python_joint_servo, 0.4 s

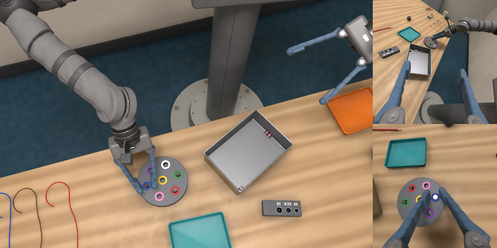R joints 72 73 -91 119 -144 57 30, 555 -326 41, 57 15 -81, 25 -97 0, 23. L joints 27 44 -10 143 -120 92 -15, 381 89 243, 25 -81 -53, -86 -44 27, 124. Camera 783 -224 937, -40 2 -92, 9 100 -2
right.servo_j([1.265, 1.267, -1.585, 2.071, -2.506, 0.991, 0.520])
right.gripper.move(0.023)
left.servo_j([0.467, 0.773, -0.182, 2.496, -2.096, 1.612, -0.269])
left.gripper.move(0.124)

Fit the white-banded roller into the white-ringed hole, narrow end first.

right.servo_j([1.317, 1.249, -1.581, 2.105, -2.488, 1.070, 0.492])
right.gripper.move(0.020)
